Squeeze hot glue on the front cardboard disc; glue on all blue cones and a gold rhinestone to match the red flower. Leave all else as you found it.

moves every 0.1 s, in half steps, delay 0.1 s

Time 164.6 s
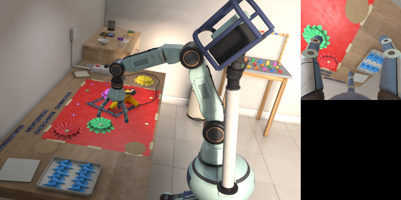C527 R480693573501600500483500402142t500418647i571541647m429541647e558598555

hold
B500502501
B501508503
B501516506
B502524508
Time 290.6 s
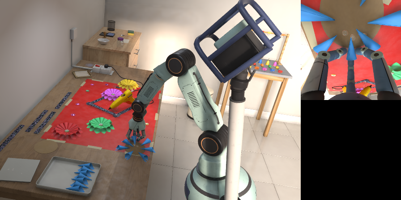C527 R509740591498598521408490539024t500480647i517510646m483510646e546605546

R500498489500506500500
R501488498
R501476503
R500482504
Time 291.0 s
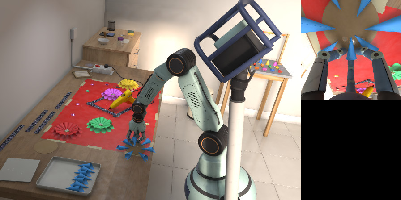C527 R510738589499598521410490542024t500480647i517510646m483510646e548604545

R499494502
hold
hold
R535494505497544501500
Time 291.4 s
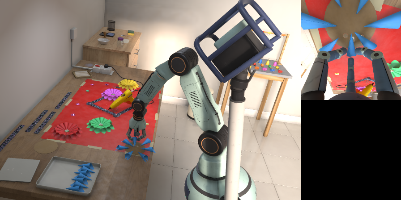C527 R510736589499598521410490542024t500480647i517510646m483510646e548603545

R567490510497590501500
R580494510500610500500
R574504510503602499500
R543514504503562499500
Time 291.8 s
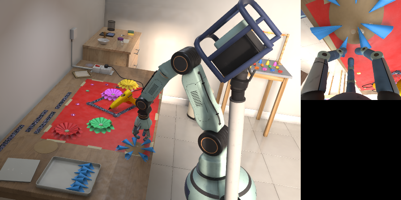C527 R524735591511598517453490588024t500480647i517510646m483510646e552602546

R513520499501522498500
R498520495
R492516493
R487508490500502500500
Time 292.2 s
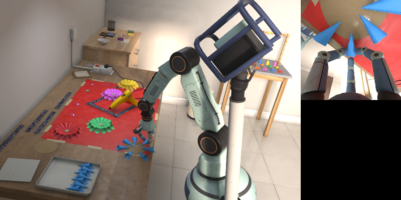C527 R527739590515598515470490595024t500480647i517510646m483510646e549604548

R484502487500504500500
R483500484500506500500
R481500484500506500500
R481500484500506500500
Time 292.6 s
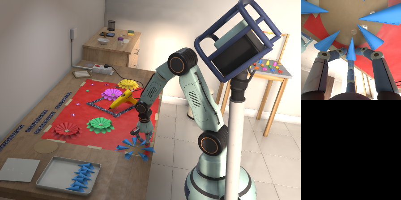C527 R523740588515598515473490596024t500480647i517510646m483510646e547604547

R483500484500506500500
R487500490
R493498495499502502500
R500488500
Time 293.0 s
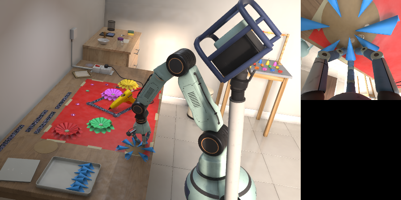C527 R520740585516598514476490597024t500480647i517510646m483510646e546605546

R504476501
R504482501
hold
hold
